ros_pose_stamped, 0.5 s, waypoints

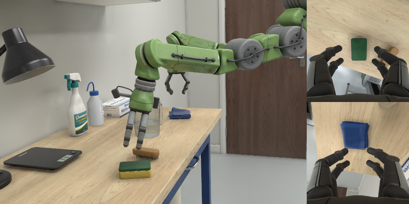R 640 -168 125, 0 0 -100, 97 25 0, 45, tips 18 -31 146, 18 30 146, -18 30 147, -18 -30 146. L 557 587 117, 24 9 -97, 34 -94 0, 78, tips 18 47 146, 18 -47 147, -18 -47 147, -18 47 147. Camera 150 1498 423, 34 -92 -20, -94 -34 -5
right_pose: {position: {x: 0.6402, y: -0.1677, z: 0.1252}, orientation: {x: -0.613, y: -0.790, z: 0.000, w: 0.000}}
right_gripper: {position: 0.0447}
right_thumb: {thumb_x: 0.0181, thumb_y: -0.0305, thumb_z: 0.1461}
right_index: {index_x: 0.0184, index_y: 0.0302, index_z: 0.1465}
right_middle: {middle_x: -0.0184, middle_y: 0.0303, middle_z: 0.1465}
right_ring: {ring_x: -0.0184, ring_y: -0.0302, ring_z: 0.1465}
left_pose: {position: {x: 0.5574, y: 0.5870, z: 0.1167}, orientation: {x: -0.976, y: -0.172, z: -0.129, w: 0.024}}
left_gripper: {position: 0.0779}
left_thumb: {thumb_x: 0.0184, thumb_y: 0.0472, thumb_z: 0.1464}
left_index: {index_x: 0.0184, index_y: -0.0467, index_z: 0.1466}
left_middle: {middle_x: -0.0184, middle_y: -0.0467, middle_z: 0.1466}
left_ring: {ring_x: -0.0184, ring_y: 0.0467, ring_z: 0.1466}

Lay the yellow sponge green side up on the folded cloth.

right_pose: {position: {x: 0.6233, y: -0.2742, z: 0.1257}, orientation: {x: -0.688, y: -0.726, z: 0.001, w: 0.000}}
right_gripper: {position: 0.0448}
right_thumb: {thumb_x: 0.0181, thumb_y: -0.0312, thumb_z: 0.1463}
right_index: {index_x: 0.0184, index_y: 0.0299, index_z: 0.1465}
right_middle: {middle_x: -0.0184, middle_y: 0.0309, middle_z: 0.1468}
left_pose: {position: {x: 0.5604, y: 0.5814, z: 0.0441}, orientation: {x: -0.976, y: -0.192, z: -0.104, w: 0.019}}
left_gripper: {position: 0.0781}
left_thumb: {thumb_x: 0.0184, thumb_y: 0.0466, thumb_z: 0.1472}
left_index: {index_x: 0.0184, index_y: -0.0470, index_z: 0.1466}
left_middle: {middle_x: -0.0184, middle_y: -0.0470, middle_z: 0.1466}
left_ring: {ring_x: -0.0184, ring_y: 0.0471, ring_z: 0.1466}
